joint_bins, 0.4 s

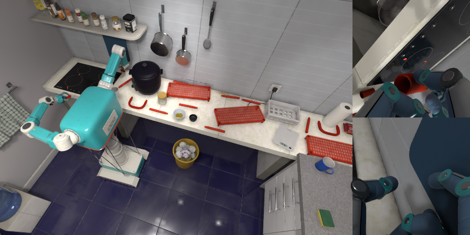R joints 24 125 -100 104 -63 -52 -56, 239 -796 142, 80 -53 -30, -60 -72 -35, 43, tips 0 -28 124, 33 0 123, 0 28 123, 17 0 79. L joints 86 14 -75 72 -71 41 57, 446 -194 128, -7 -76 -64, 100 -10 0, 18, tips 0 13 123, -17 0 79, 0 -18 126, -33 0 123. Torso joints 414. Base. Camera -804 629 1408, 14 -56 -82, -97 -26 1

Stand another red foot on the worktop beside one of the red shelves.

113 135 128 122 85 142 121 88 128 128 128 128 128 128 128 128 128 128 128 128 128 128 128 128 128 128 128 7 128 128 128 128 128 128 128 128 128 128 128 128 128 128 128 128
